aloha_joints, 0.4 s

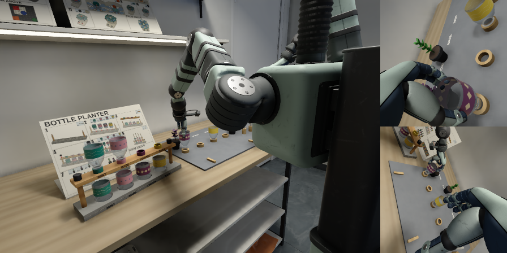R joints 170 -9 -46 121 -69 -34 -42, 389 -236 1132, 1 0 -100, 64 76 1, 81, tips 13 -10 103, 18 89 104, 3 90 105, -11 90 102. L joints 128 -11 -11 93 -25 2 -8, 598 130 907, 0 0 -100, -92 39 0, 49, tips 12 -6 105, 20 -67 105, 5 -67 105, -8 -30 53. Torso joints 711. Base. Camera -284 471 1218, 88 -38 -28, -41 -91 -5
[2.238, -0.200, -0.185, 1.620, -0.429, 0.039, -0.139, 0.60, 0.012, -0.006, 0.105, 0.020, -0.067, 0.105, 0.005, -0.067, 0.105, -0.008, -0.030, 0.053, 2.964, -0.151, -0.798, 2.117, -1.200, -0.592, -0.731, 1.00, 0.013, -0.010, 0.103, 0.018, 0.089, 0.104, 0.003, 0.090, 0.105, -0.011, 0.090, 0.102, 0.711, 0.000, 0.000, 0.000]

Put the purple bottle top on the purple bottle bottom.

[2.396, -0.182, -0.039, 1.680, -0.173, -0.067, 0.086, 0.42, 0.014, -0.021, 0.104, 0.019, -0.059, 0.104, 0.005, -0.060, 0.104, -0.008, -0.030, 0.053, 2.963, -0.151, -0.797, 2.116, -1.199, -0.591, -0.731, 1.00, 0.013, -0.010, 0.103, 0.018, 0.089, 0.104, 0.003, 0.090, 0.105, -0.011, 0.090, 0.102, 0.711, 0.000, 0.000, 0.000]
